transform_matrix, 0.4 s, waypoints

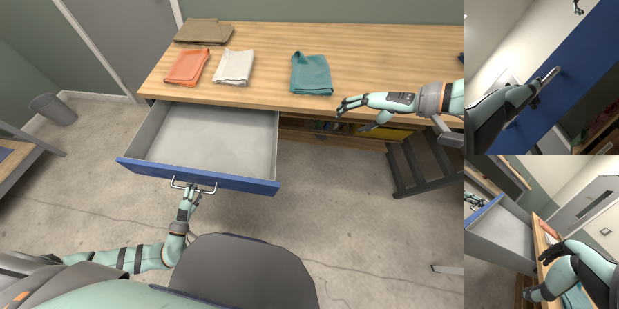R 523 -218 907, 11 22 -97, 44 86 25, 52, tips 13 7 105, 18 71 105, 3 71 105. L 329 208 669, 86 0 -51, -51 -1 -86, 0, tips 51 -82 66, 19 -68 88, 4 -70 93. Base. Head 12 46. Camera 202 15 1232, 47 14 -87, 19 -98 -5
right matrix: -0.892 0.438 0.111 0.523 0.451 0.864 0.223 -0.218 0.002 0.249 -0.968 0.907; gripper: 0.052; thumb: 0.013 0.007 0.105; index: 0.018 0.071 0.105; middle: 0.003 0.071 0.105
left matrix: 0.003 -0.515 0.857 0.329 -1.000 -0.008 -0.001 0.208 0.007 -0.857 -0.515 0.669; gripper: 0.000; thumb: 0.051 -0.082 0.066; index: 0.019 -0.068 0.088; middle: 0.004 -0.070 0.093
base: 0.000 0.000 0.000
head: 0.201 0.800

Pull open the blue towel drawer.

right matrix: -0.892 0.438 0.109 0.524 0.451 0.864 0.223 -0.218 0.003 0.249 -0.969 0.907; index: 0.018 0.072 0.105; middle: 0.003 0.072 0.105
left matrix: 0.005 -0.518 0.855 0.330 -1.000 0.011 0.013 0.222 -0.017 -0.855 -0.518 0.687; thumb: 0.064 -0.067 0.074; index: 0.019 -0.067 0.087
